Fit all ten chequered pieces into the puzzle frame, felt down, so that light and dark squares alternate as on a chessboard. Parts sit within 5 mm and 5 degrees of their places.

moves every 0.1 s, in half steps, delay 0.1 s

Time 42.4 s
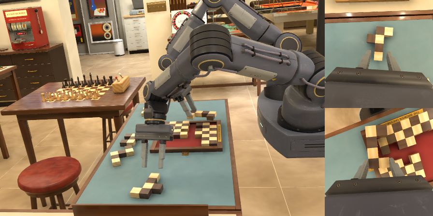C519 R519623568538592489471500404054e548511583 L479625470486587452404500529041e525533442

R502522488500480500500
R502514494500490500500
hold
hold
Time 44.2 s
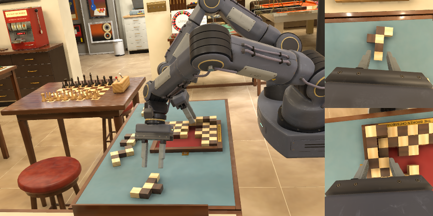C519 R519628566539592495485500401054e545514581 L479625470486587452404500529041e525533442

hold
hold
hold
R500506498 L502512502
R500512498 L502526502
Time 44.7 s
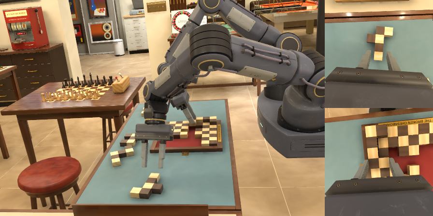C519 R519629566539592495485500401054e545514581 L479626470486587452404500529041e524534443

R502514500 L502532502
R504510502 L502528502
R504508502 L502520500
R502506502500500502510 L502512500500500500482
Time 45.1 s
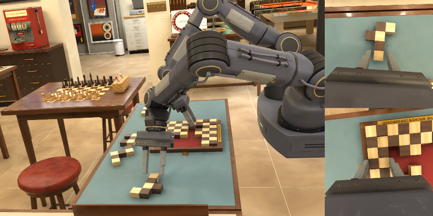C519 R519631566539592494485500401054e544516581 L479632471486587452404500529041e523537444

R502502502500500502507 L502504500
hold
hold
hold
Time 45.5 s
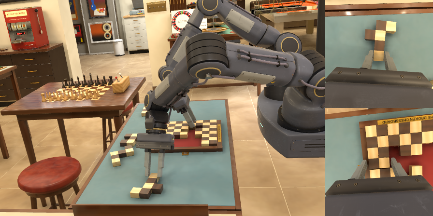C519 R519632566538592494485500401064e544516581 L479633471486587452404500529027e522538444

hold
R500494500 L502494502500500500490
R500474500 L502472502500502500490
R500452502500504500508 L504448504500506500490
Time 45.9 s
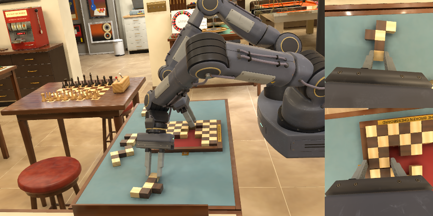C519 R519630566538592494485500401061e545515581 L479631471486587452404500529026e523537443

R494448510500520498500 L507442514500520502500
R485458519500538498500 L511454526498536500500e516470495
R473476529498558498500 L516472541498554500500e514480491
R466488537498574496500 L520484553500570500500e516478491
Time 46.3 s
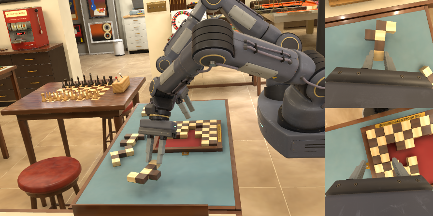C519 R516621569537592484460500408069e549511586 L481622476474587457415500552026e527529442

R462496542498578496500 L524494559500576500500e514480491
R458498544496582496500 L527498561500580500500
R458500542496580498500 L526500559500576500500
R458500544496578498500 L526498559500576500500
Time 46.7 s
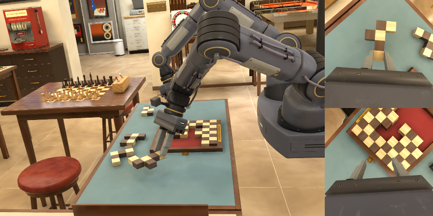C519 R506621579523590464415500447069e549513594 L486621489455587478457500590026e530525440

R458500544496578500500 L529498561502576500500
R456500546496580500500 L531498563502578500500e513496479
R456500546496580500500 L531500563500578500500e509500482
R454498548496580502500 L533500563500578500500e507502486
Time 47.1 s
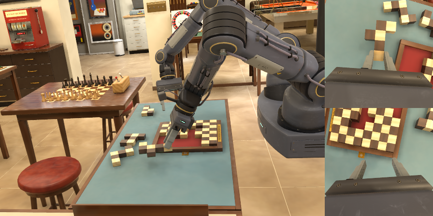C519 R497621588500589454400500502069e551514600 L492621502451587506512500599026e533524436

R454500550496580502500 L533498561502578502500e510496490
R456500550496580502500 L537498561502578502500e508492496
R456500552496582502500 L537498561500578500500e504490506
R456498554498578504500 L536500557500576500500
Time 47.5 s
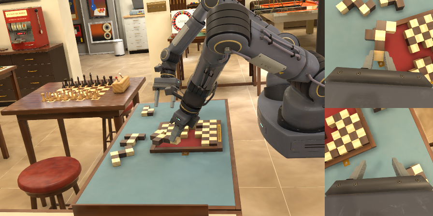C519 R487622599472587460418501558069e554513603 L499621515462587532564500577026e534522436

R460498550498572504500 L534498553500572500500e497482526
R466498543498564504500 L532498547500564502500e491496518
R466500545498566504500 L532498547500564502500e479544487
R464500550498570504500 L536500549500570500500e469586465
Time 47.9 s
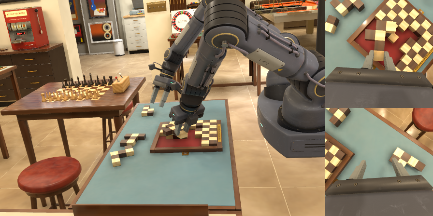C519 R479622610454586478457500590069e553512602 L506621526481587546593500537026e532523438

R466500551500570504500 L536502547500570500500
R470504547500564504500 L534508541502564500500
R478510537500550504500 L529514531502550500500
R487514523500532502500 L519520521500532502500
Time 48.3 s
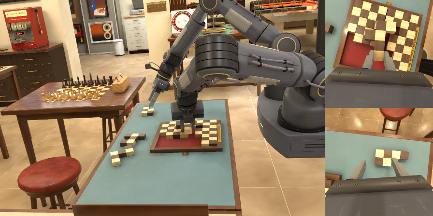C519 R472623619447585500502500600069e549514596 L513623534504586550600499493026e526541435

R494512512502518500500 L510520512500518502500
hold
hold
hold
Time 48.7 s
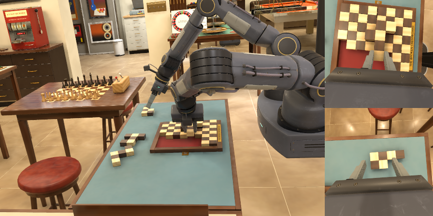C519 R471625621447585505510500600069e547515593 L514626536507586550599500485026e524544436

hold
L502502500
L502504500
L502504500
L500504500
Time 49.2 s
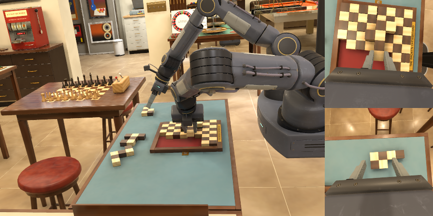C519 R471625621447585505509500600069e547515593 L514627536507586550599500485026e524545436

L500504500
L502504500
hold
hold
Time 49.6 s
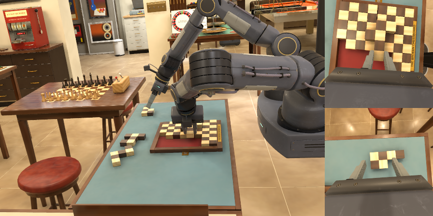C519 R471625621447585505509500600069e547515593 L514628536507586550599500485026e523545436

hold
R502514500 L502506500
R502528498 L502512500502500502500
R502532500 L502514500
